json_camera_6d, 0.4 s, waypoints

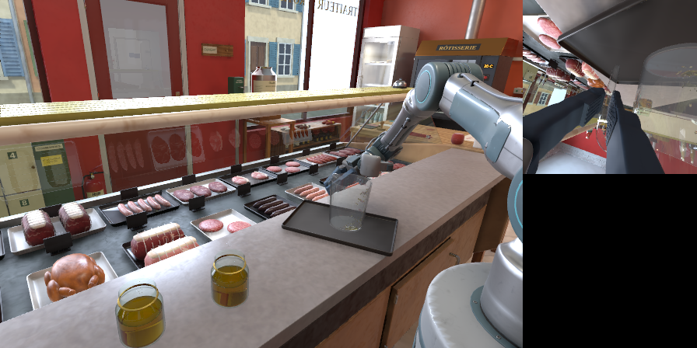R 223 50 1012, -81 57 -14, 35 29 -89, 9. Camera 473, 2 -94 -33
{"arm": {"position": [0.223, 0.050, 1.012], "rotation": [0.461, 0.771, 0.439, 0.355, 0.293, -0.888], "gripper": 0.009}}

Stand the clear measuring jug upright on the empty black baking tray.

{"arm": {"position": [0.222, 0.055, 1.013], "rotation": [0.462, 0.772, 0.436, 0.355, 0.290, -0.889], "gripper": 0.000}}
